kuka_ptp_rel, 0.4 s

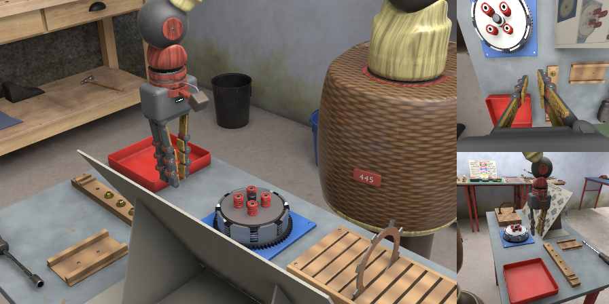R joints 27 17 35 92 -1 35 73, 517 -253 106, 0 -1 -100, 99 -17 0, 22. Torso joints 271. Camera 1154 331 620, -71 -51 -49, -57 82 -3

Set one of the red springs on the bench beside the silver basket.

PTP_REL {A1 -7.94, A2 -6.62, A3 2.44, A4 7.87, A5 0.02, A6 -3.64, A7 7.94}
